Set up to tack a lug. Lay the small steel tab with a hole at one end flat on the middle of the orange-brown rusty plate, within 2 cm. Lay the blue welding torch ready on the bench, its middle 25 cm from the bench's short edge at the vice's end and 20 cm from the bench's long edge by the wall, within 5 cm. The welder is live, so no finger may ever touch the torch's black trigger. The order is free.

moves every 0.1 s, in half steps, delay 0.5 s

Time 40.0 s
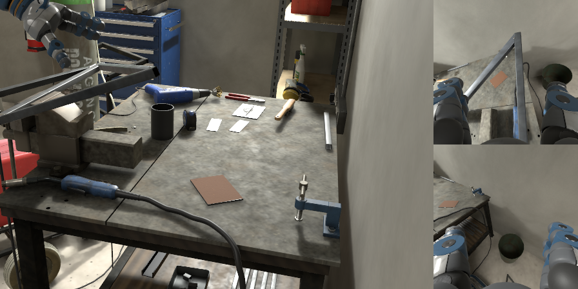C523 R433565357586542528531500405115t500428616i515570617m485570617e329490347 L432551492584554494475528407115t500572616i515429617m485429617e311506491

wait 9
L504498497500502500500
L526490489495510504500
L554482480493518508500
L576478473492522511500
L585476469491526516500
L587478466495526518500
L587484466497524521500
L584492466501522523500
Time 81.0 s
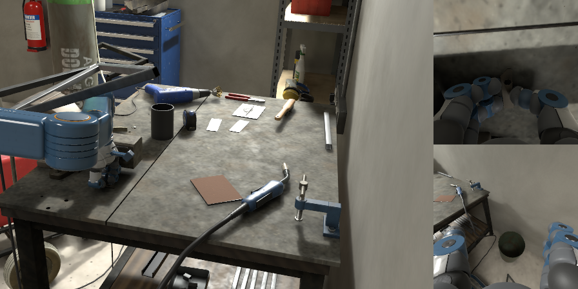C523 R434580357586542528531500405115t500428616i515570617m485570617e330505347 L434650522500600499476499403009t500517606i515485608m485485608e439586446

hold
L500498500t500499500i500502499m500502499
L500496500
L500494500
L500492500t500498499
L500492500i500501500
L500494500
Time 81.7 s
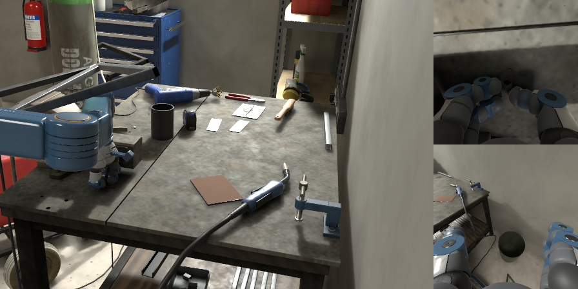C523 R434580357586542528531500405115t500428616i515570617m485570617e330505347 L434650522500600499476500403008t500516606i515485608m485486608e439586446

hold
hold
hold
L511496497504502500500
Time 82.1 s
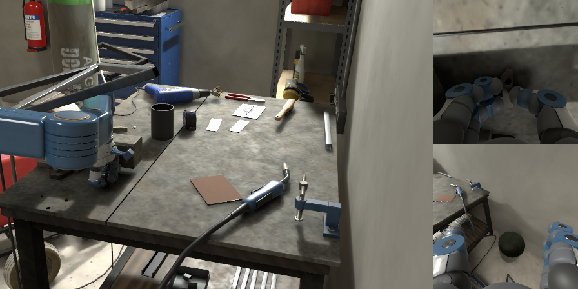C523 R434580357586542528531500405115t500428616i515570617m485570617e330505347 L434649522500600499476500403007t500516606i515486608m485486608e439586446

L522494494513502498500m500502500
L531492490518504496500t500497499e489516453
L537490486521506495500
L553488486526510494500i500502499m500502499
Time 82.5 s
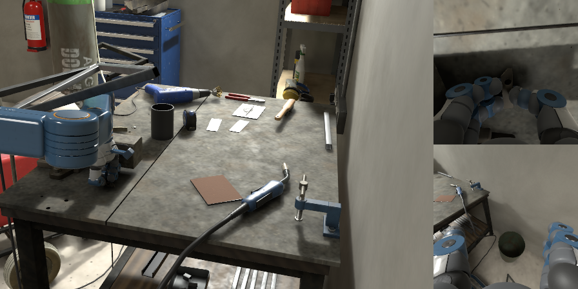C523 R434580357586542528531500405115t500428616i515570617m485570617e330505347 L434648522500600499476500403007t500516606i515486608m485486608e439585446

L569486486530514491500t500497498m500503498e476520435
L582486488528518490500e478528449
L591486493525524488500e484520466
L598488501519530486500e494512490
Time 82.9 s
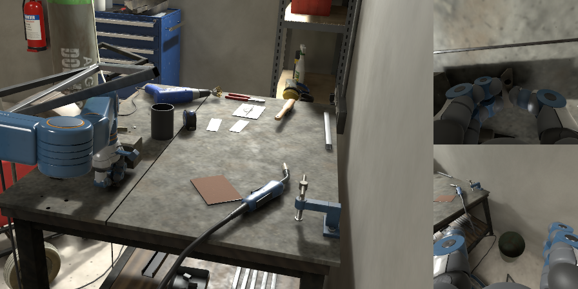C523 R434580357586542528531500405115t500428616i515570617m485570617e329505347 L440647520502600509474510404007t500515606i515486608m485486609e438587440

L598492508512532486500e503510511
L599492511508534489500e511502526
L602494510504534493500e516498538
L602498510497532501500e521494557
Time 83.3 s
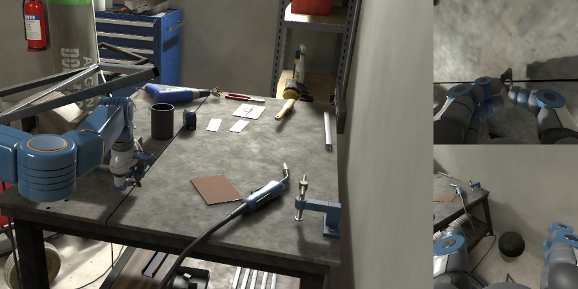C523 R434580357586542528531500405115t500428616i515570617m485570617e329506347 L456644518511595529464531412006t500515607i515486608m485486609e433591427

L599500511493532508500e525486575
L594504511490530515500e524486593
L586506510488526518500
L568504510489520517500
